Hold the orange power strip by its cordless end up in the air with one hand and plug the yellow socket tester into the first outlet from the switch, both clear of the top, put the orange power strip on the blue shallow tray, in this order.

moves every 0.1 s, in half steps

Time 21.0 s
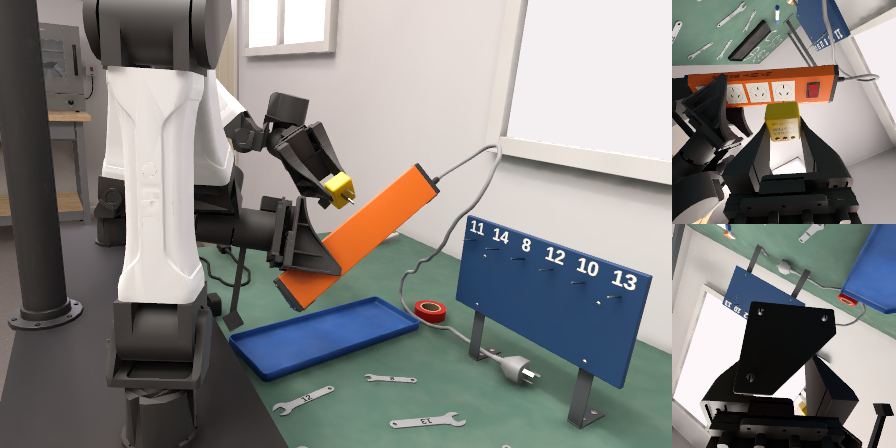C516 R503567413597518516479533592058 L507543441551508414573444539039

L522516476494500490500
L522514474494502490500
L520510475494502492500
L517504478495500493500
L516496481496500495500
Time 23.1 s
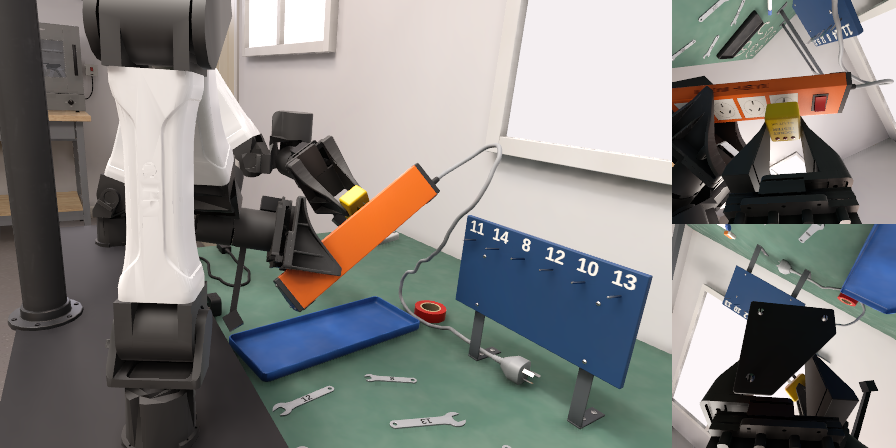C516 R503567413597518516479533592058 L513546433551500414570442541039

L510492494
L513492490
L514494488
L514496486
L512496486
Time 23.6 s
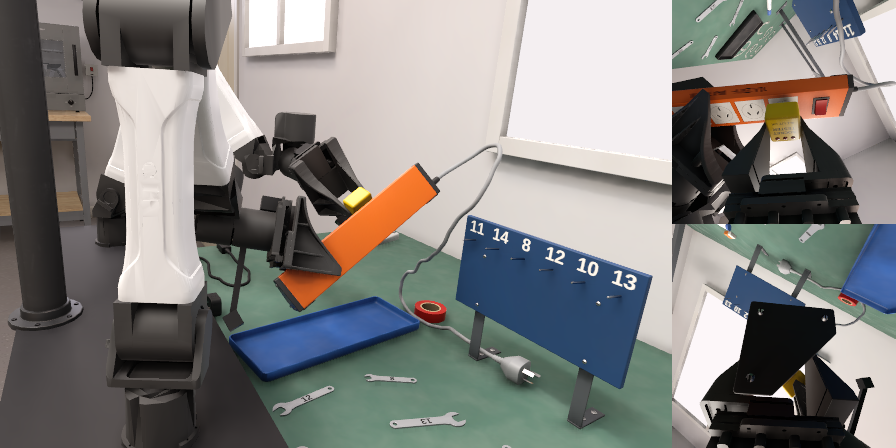C516 R503567413597517516479533592058 L515546431551500414570442542039

hold
L508496492
hold
hold
R493452529523502488500 L502506480501504502500
R479450550527494493500 L497520467502508506500
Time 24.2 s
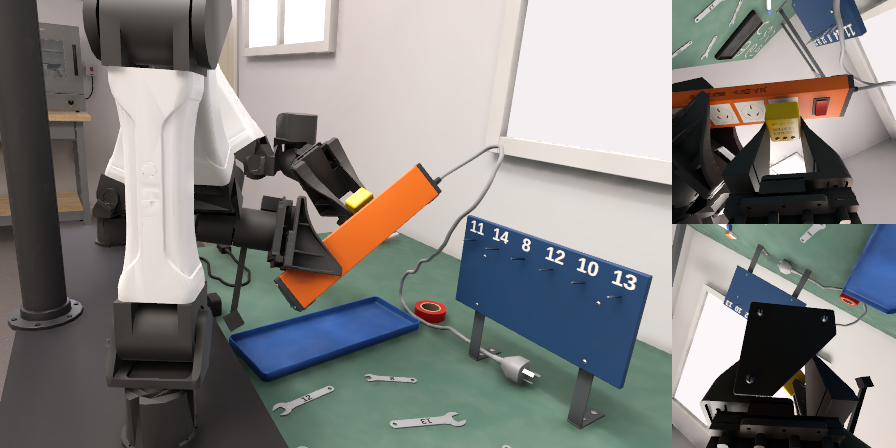C516 R503567413597517515480533592058 L515546431551500414570442541039

R464448569533488497500 L492530454503512512500
R449446590538480504500 L486540441504516516500
R437440608542474508500 L479548429505522517500
R426436624547468513500 L476558421506524519500
R423436629 L474562422
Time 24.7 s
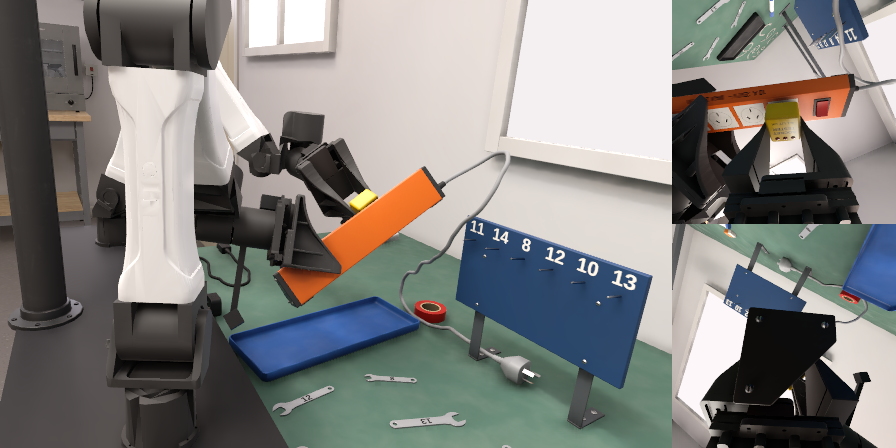C516 R503566413597516517478533592058 L516547429549502413573443539039

L471564425504520520500
R423436629
hold
hold
R418436631553464519500 L471562419504520520500
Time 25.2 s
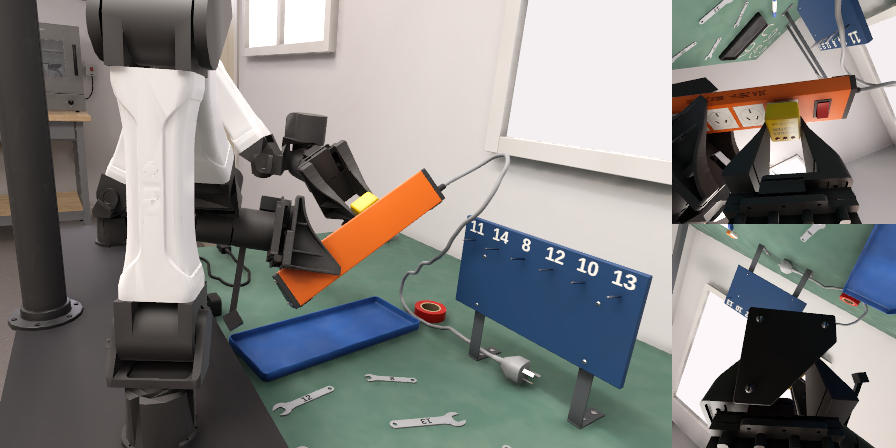C516 R502566414597516517479534591058 L517548429548503412574444538039

R413434635554464521500 L473566409504524524500
R408432640554462521500 L472568401503526527500
R404426646556460520500 L471570399503526527500
R403424648558460519500 L468566403
hold
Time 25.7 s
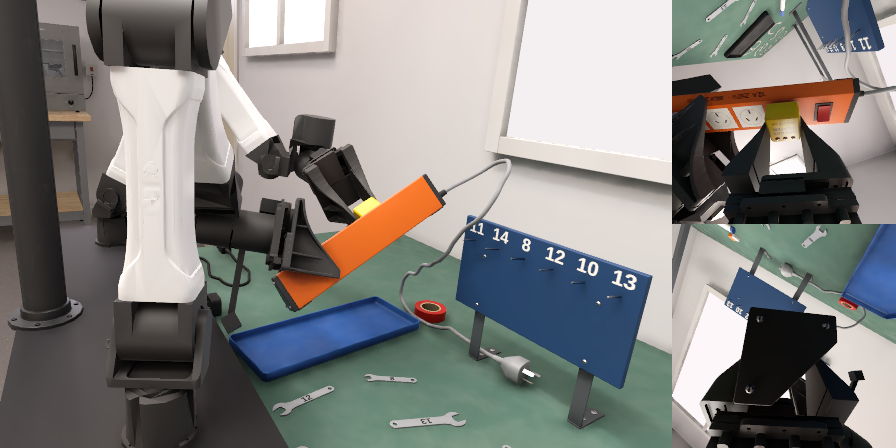C516 R502567414597517518477534591058 L518550427544505410578448535039

hold
hold
R403422648 L460566402500518522500
R402420651558460519500 L456576395499518524500
R399420654 L454582389497518525500
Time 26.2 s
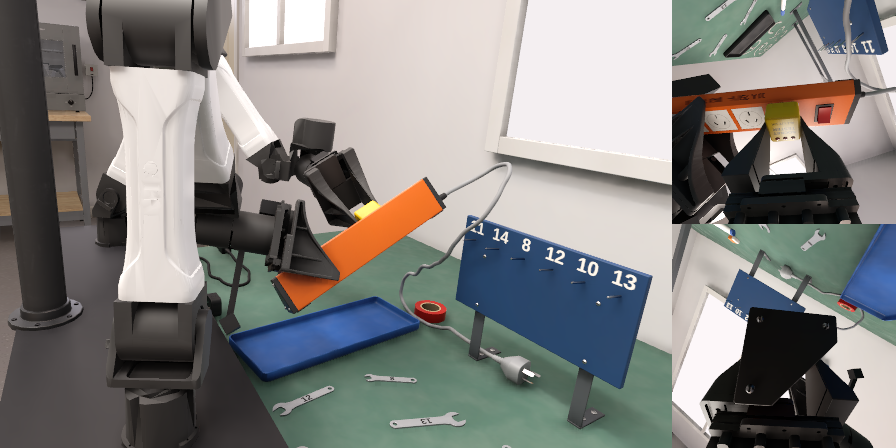C516 R502568413597518517477535591058 L518551426544503410578449537039

R398418661560458519500 L451586386498518527500
R397414664
L450578389
hold
L450576391
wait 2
R417416649562466513500 L457562407506516519500
R435422631556474509500 L463550427506512515500
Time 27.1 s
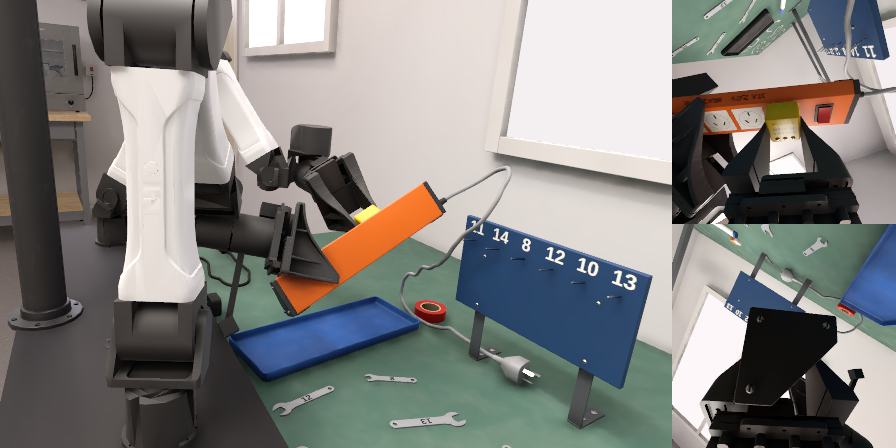C516 R502568412597518517477537590058 L518552425546501411577450539039

R450428609552482505500 L468536444508510508500
R465434588545490499500 L474522459508506503500
R481438564540496492500 L479508476508502499500
R498442538533504486500 L484496492508500494500
R514446512525512481500 L490484508507498491500
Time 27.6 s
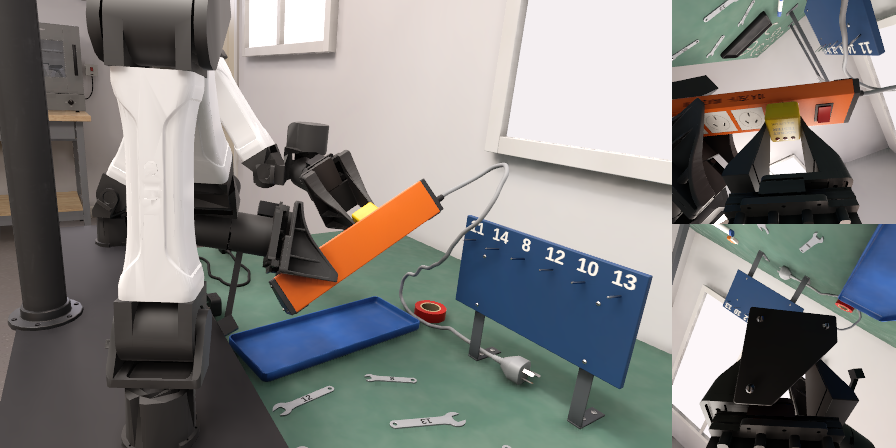C516 R502568413597518517478534591058 L517551427548502412575447540039

R523454488515516479500 L496480521505494487500
R527454480513518479500 L500482522
hold
L502486514
R522450485 L502486514
hold
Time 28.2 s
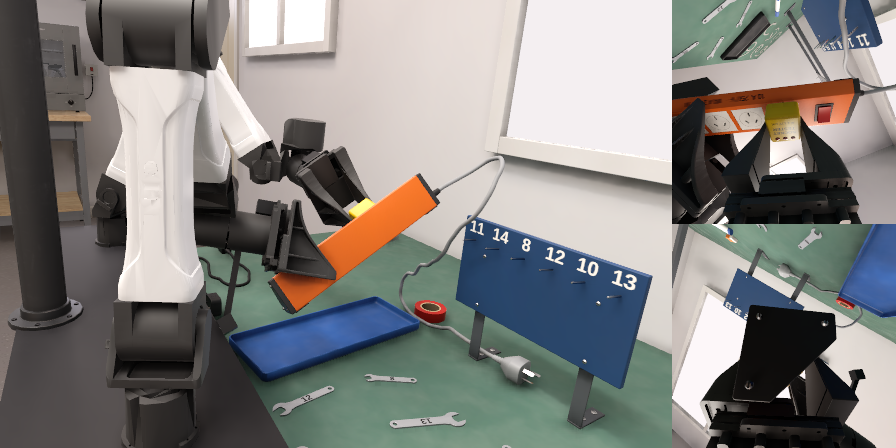C516 R502569413597518514480533592058 L517550429549502413573445540039

hold
R517446499515510479500 L502492510502498495526
R511444511518506480500 L500496506501498497500
R511444515518506482500 L502500504500498500500
L500500504500500500500
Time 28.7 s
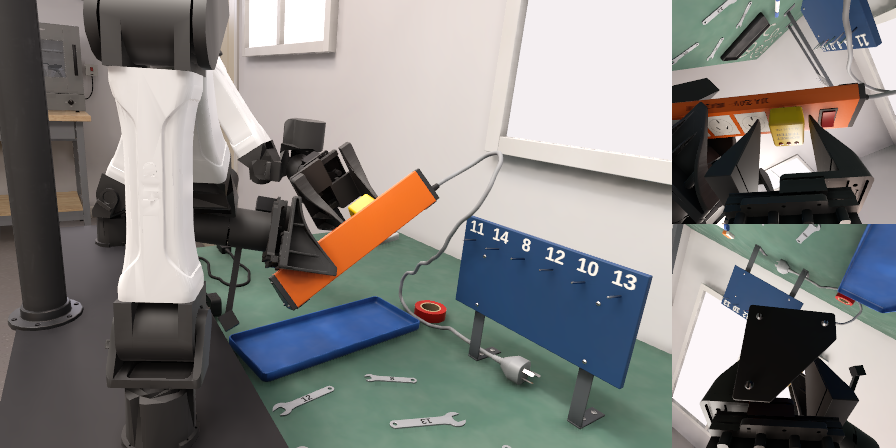C516 R502568413597518516479533592058 L517550428549502413573444540065

L499500513
L495498526499498498500
L494492554501496497500
R511454506 L495484582501492493500
R511458511516508487500 L504470609504488490500
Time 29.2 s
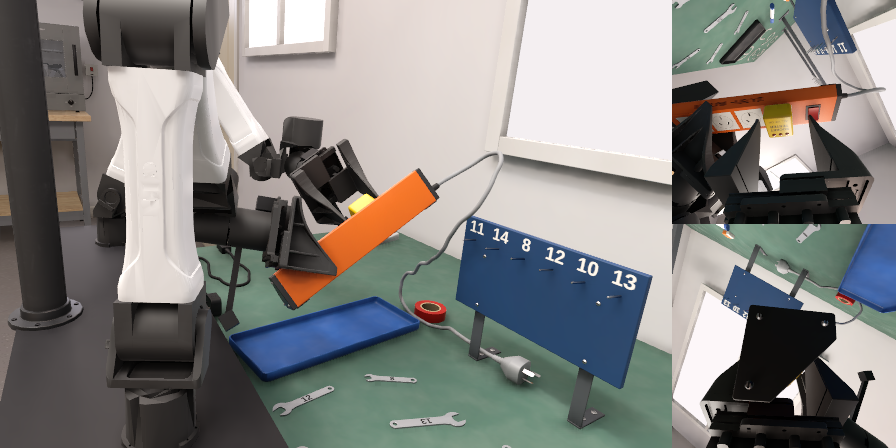C516 R502568413597518516479533592058 L516549439552502415571443542065

R511462517516506491500 L507464622505484487500
R512472530514504503500 L507462627507482484500
R513480542514502512500 L505466628508480484500
R511484552515500520500 L502468625509480485500
R507488553513498525500 L497466624511478485500
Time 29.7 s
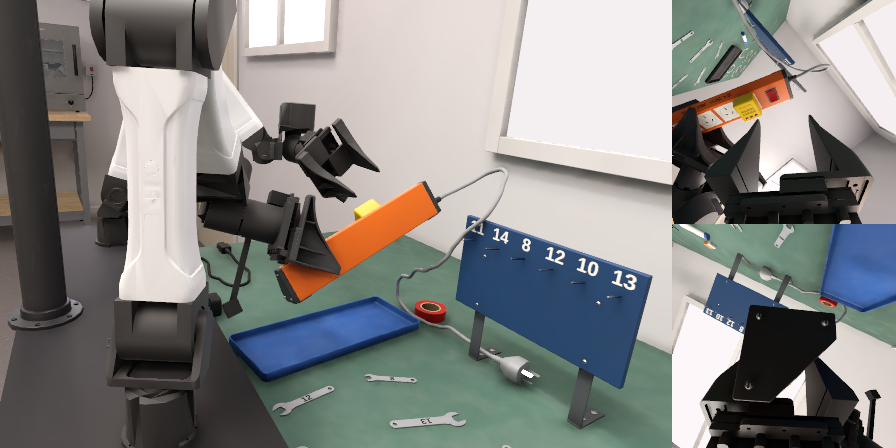C516 R502571418592533519470531590058 L518541466564500423557433547065

R504490552511496528500 L492462627511478485500
R502488553514496529500 L490458628511478485500
R501488556516496528500 L486454629511478485500
R500488558517496530500 L484452628513478484500
R497484562519494531500 L478452626515478483500
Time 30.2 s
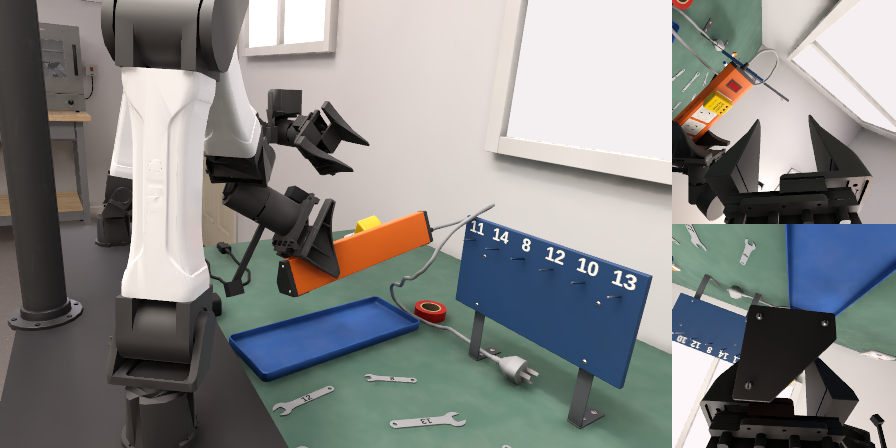C516 R500577425578558524456523587058 L515533493576499435542424549065

R494482563520494533500 L473452624515476483500
R490476565521492535500 L473454617515478485500
R486474564522492537500 L474454606514480488500
R483472563522492537500 L478460583513484490500
R482472561520490533500 L483470559510488492500
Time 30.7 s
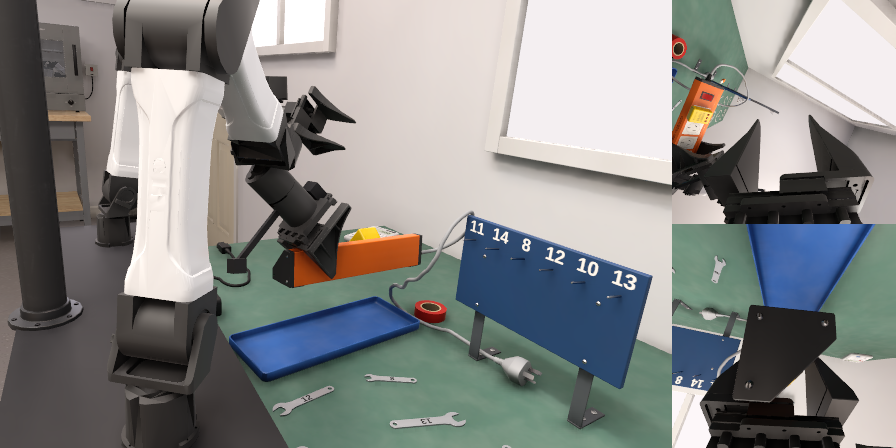C516 R497577431557576530446507584058 L510525515585498447527416546065

R484472556520492527500 L488482533
R492470549519496516500
hold
hold
R519458535519508494500
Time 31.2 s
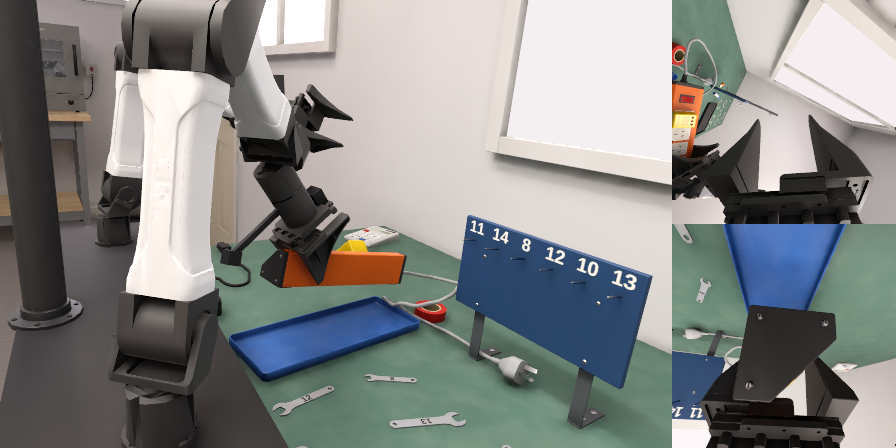C516 R493579434544583533440499580058 L509525518586498448526415547065

hold
hold
hold
R517464530
hold
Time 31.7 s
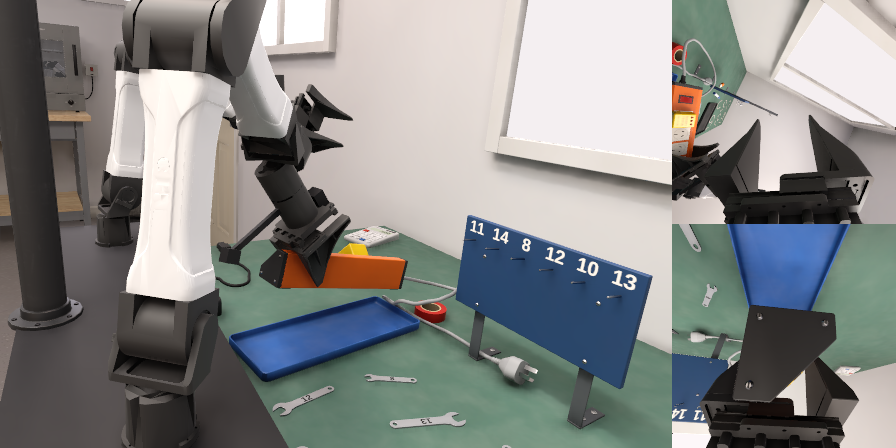C516 R493578436544583535441497581058 L509525518586498448526415547065

hold
hold
hold
hold
hold
R509460522518504492500
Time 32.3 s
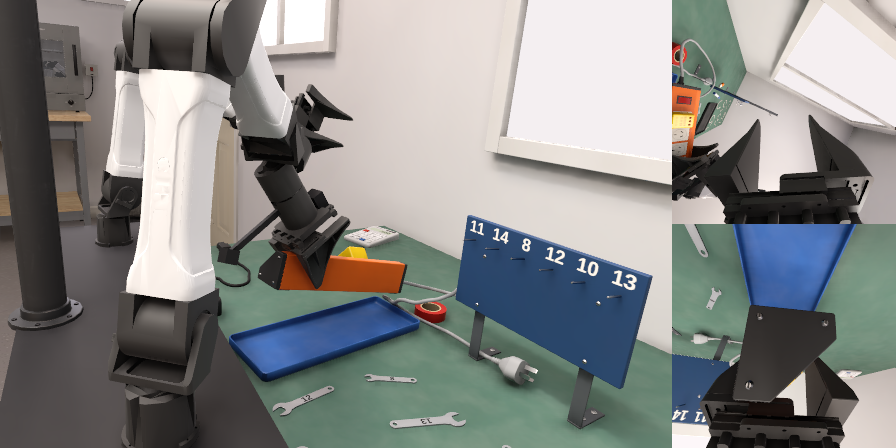C516 R493578435544583534441498581058 L509525518586498448526415547065

R498456516519504494500
R482452503522502495500
R465454495524500496500
R462472496526496496500
R469496504524496496500
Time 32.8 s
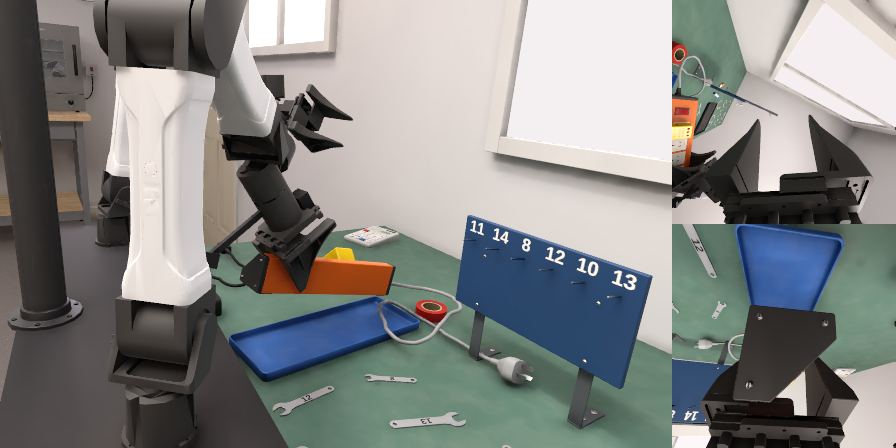C516 R485578428541583537440494580058 L509525518586498448526415547065

R486516519524496495500
R500524530
R507516538
R510506541
R510492541520500492500
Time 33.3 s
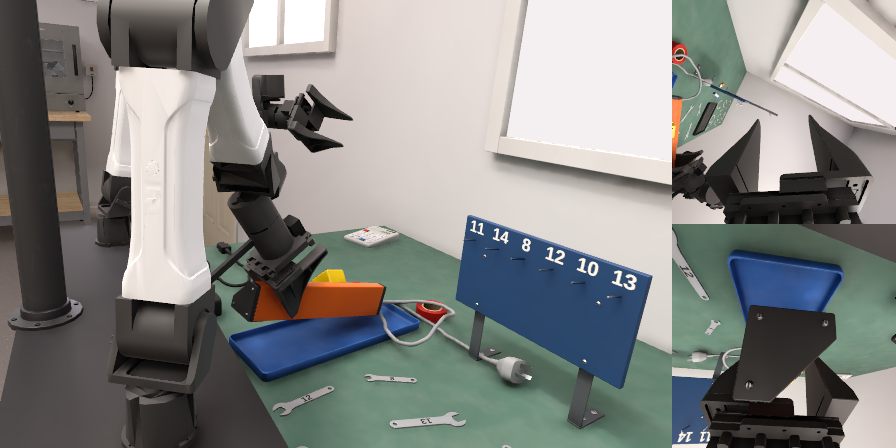C516 R483588427540582540439492579058 L509525518586498448526415547065

hold
hold
hold
R501484530516498496505
R493494525
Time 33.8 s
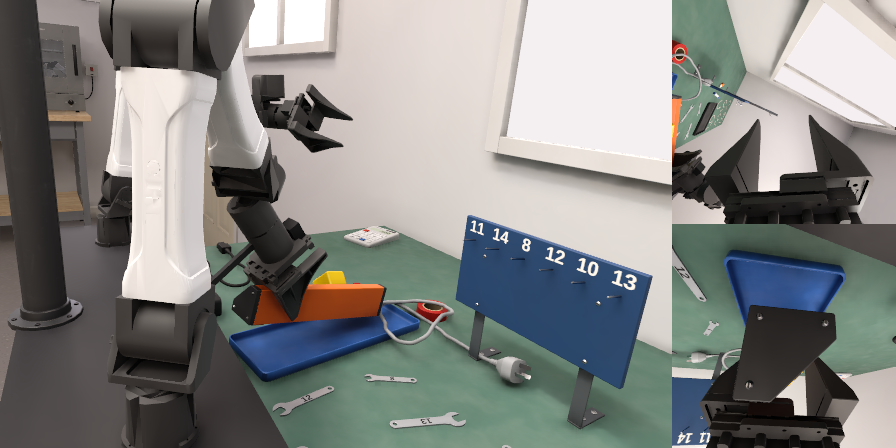C516 R483589427541582541439491578058 L509525518586498448526415547065

R493500525515498494500
R495502526
R505496533
R516488543514498498500
R528482551514498498500
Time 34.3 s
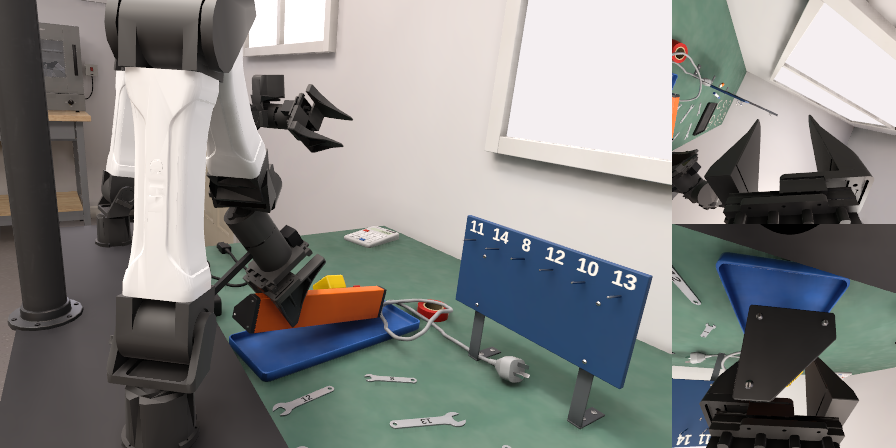C516 R484592428543580542439491579058 L509525518586498448526415547065

R536476556516498498500
R540472559
R541472557517500495500
R537472554
R531474550
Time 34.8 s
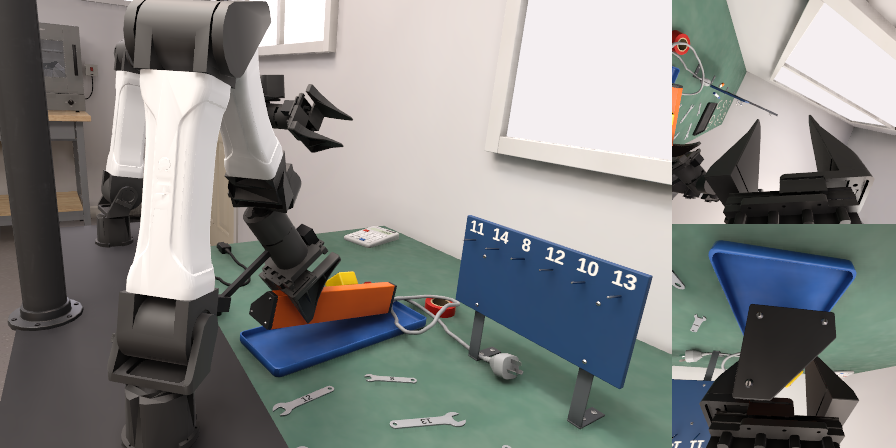C516 R490592433543580543438491578058 L509525518586498448526415547065

hold
R517472541
R513472536516500496500
hold
hold
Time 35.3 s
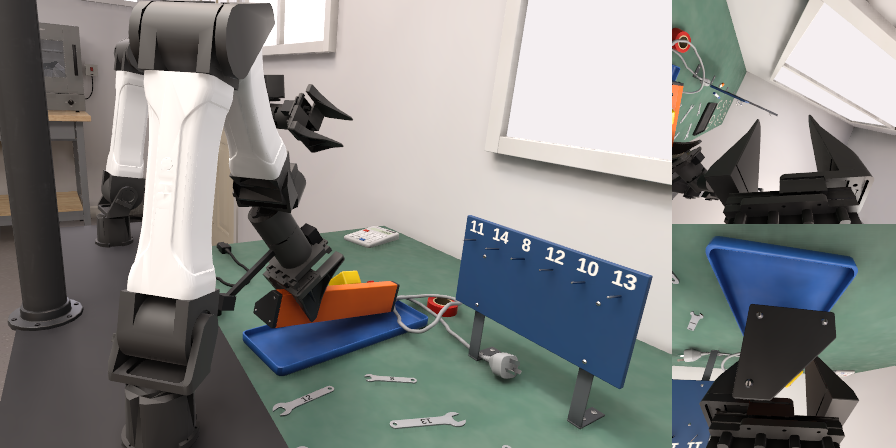C516 R491592434543579543438491578058 L509525518586498448526415547065

hold
R509480533511500500508
R508490529505502507500
R504502526497502514500
R503508523494502518500
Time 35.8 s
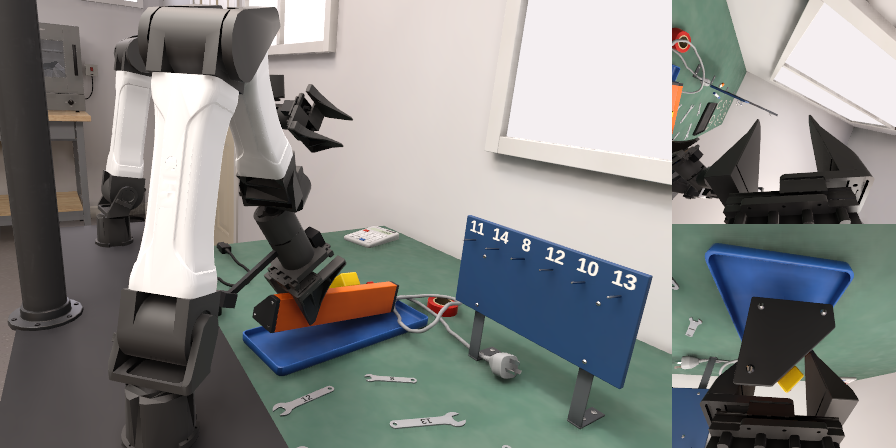C516 R491594434539583540439491579058 L509525518586498448526415547065

R502514521491504519500
R501516519491504521500
R501518517489504522500
R501518513489504520500
R501518508488504518500
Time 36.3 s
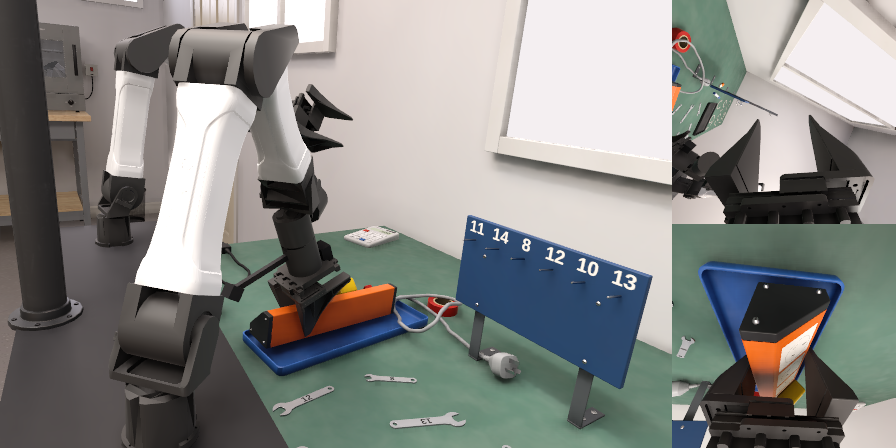C516 R489601435523593528441491580058 L509525518586498448526415547065

R503518503489504515500
R504514500491504510500
R505508496494504507500
R505502496
R505498496496504502500
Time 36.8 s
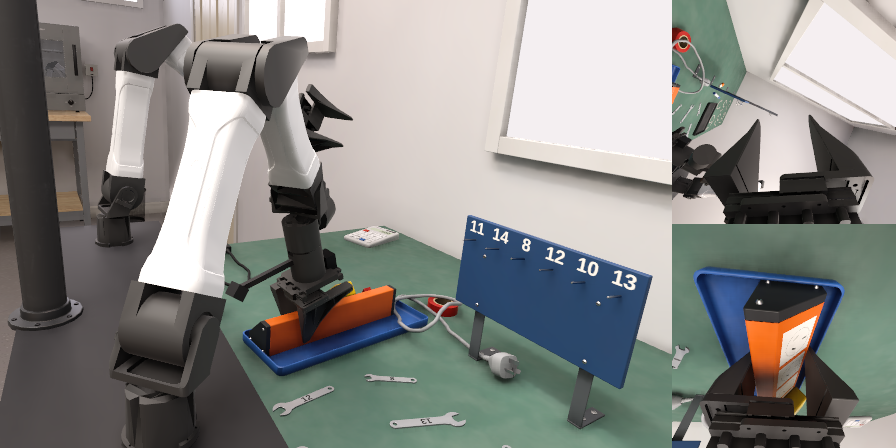C516 R489604435517596523442491581058 L509525518586498448526415547065

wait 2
R504498498498502501511
R502498499500502500500
hold
R504498498
R503490497
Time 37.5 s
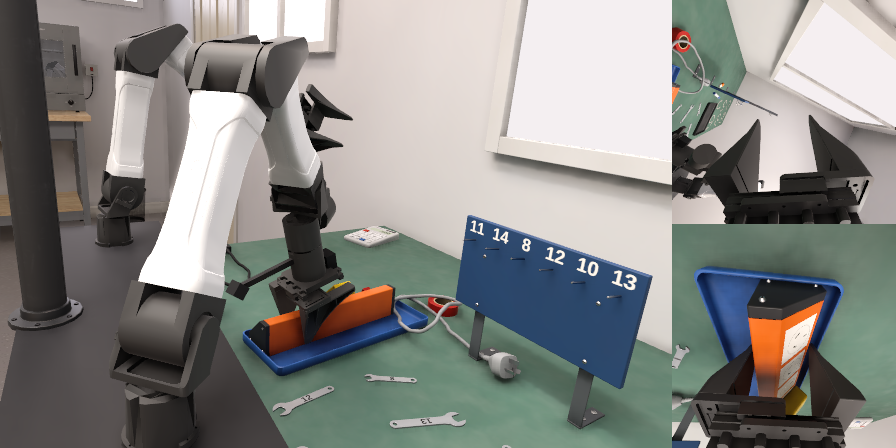C516 R489603435517596523442491581069 L509525518586498448526415547065

R500478496
R501456497
R504434498
R506412504
R508398508502500499500
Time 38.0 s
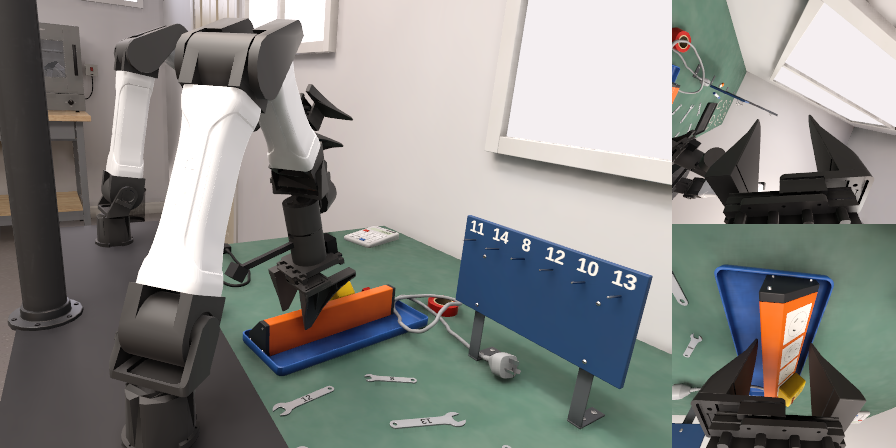C516 R488594434517596522442492581069 L509525518586498448526415547065

R510392504
R513398501
R512418497
R509442501
R504466500
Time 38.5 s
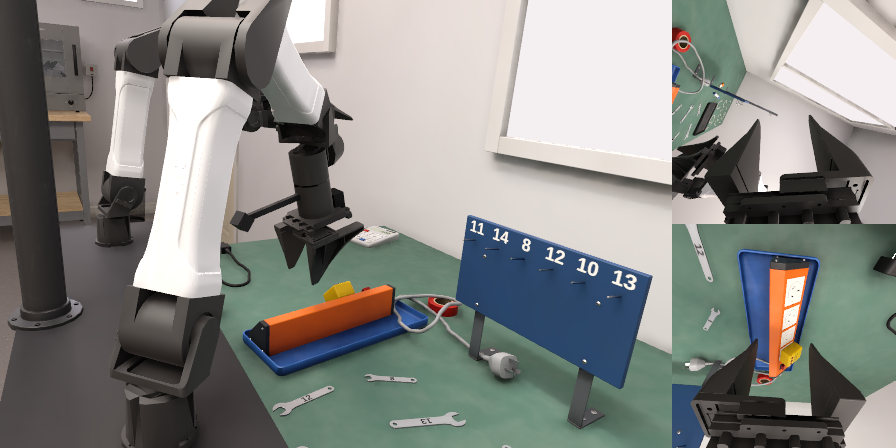C516 R491576434517596522442492581069 L509525518586498448526415547065

hold
hold
hold
R502490504
hold
hold
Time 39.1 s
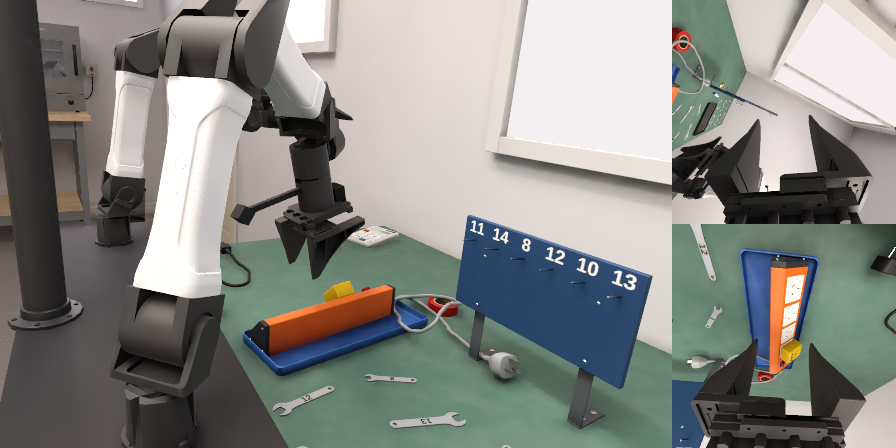C516 R491574435517596522442492581069 L509525518586498448526415547065

hold
hold
hold
hold
hold
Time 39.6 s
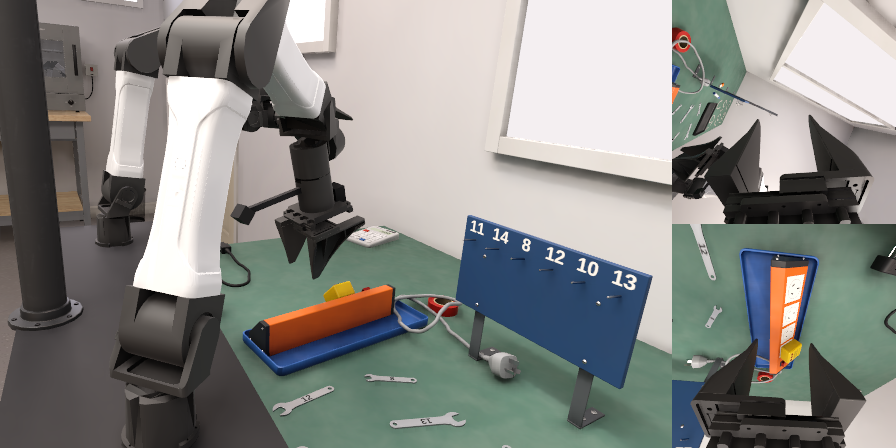C516 R491574435517596522442492581069 L509525518586498448526415547065

hold
hold
hold
hold
hold
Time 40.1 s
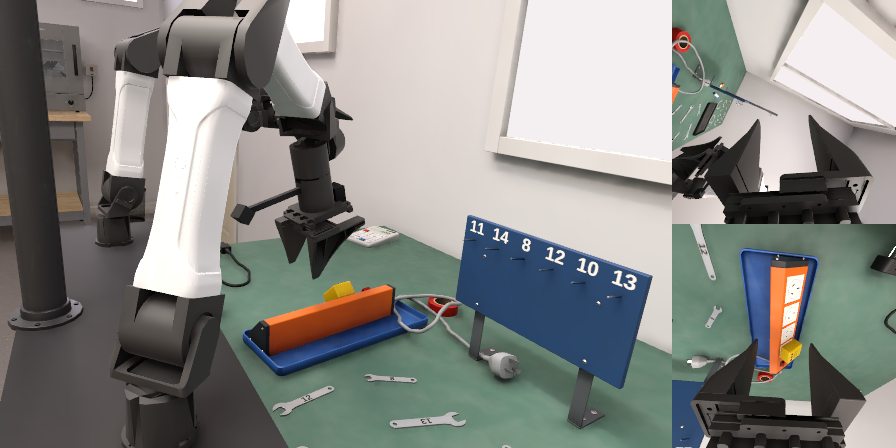C516 R491574435517596522442492581069 L509525518586498448526415547065

done
